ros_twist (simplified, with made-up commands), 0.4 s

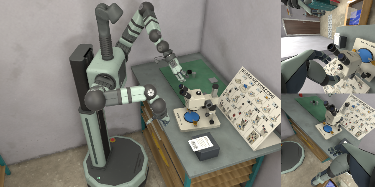R 378 -307 254, -48 5 -88, 71 60 -35, 81, tips 13 -10 103, 18 89 104, 3 90 105, -11 90 102. L 474 18 308, 54 26 -80, -34 94 7, 48, tips 13 -9 104, 20 -69 105, 5 -70 105, -8 -34 55. Base. Camera 527 -1217 1209, -18 75 -64, 98 20 -4

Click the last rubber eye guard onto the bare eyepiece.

right_twist: {linear: {x: 0.000, y: 0.000, z: 0.000}, angular: {x: 0.00, y: 0.00, z: 0.00}}
right_gripper: {position: 0.081}
right_thumb: {thumb_x: 0.000, thumb_y: 0.000, thumb_z: 0.000}
right_index: {index_x: 0.000, index_y: 0.000, index_z: 0.000}
right_middle: {middle_x: 0.000, middle_y: 0.000, middle_z: 0.000}
right_ring: {ring_x: 0.000, ring_y: 0.000, ring_z: 0.000}
left_twist: {linear: {x: 0.023, y: 0.300, z: 0.001}, angular: {x: -0.45, y: 0.30, z: 0.66}}
left_gripper: {position: 0.048}
left_thumb: {thumb_x: 0.000, thumb_y: 0.000, thumb_z: 0.000}
left_index: {index_x: 0.000, index_y: 0.000, index_z: 0.000}
left_middle: {middle_x: 0.000, middle_y: 0.000, middle_z: 0.000}
left_ring: {ring_x: 0.000, ring_y: 0.000, ring_z: 0.000}
cmd_vel: {linear: {x: 0.000, y: 0.000}, angular: {z: 0.000}}
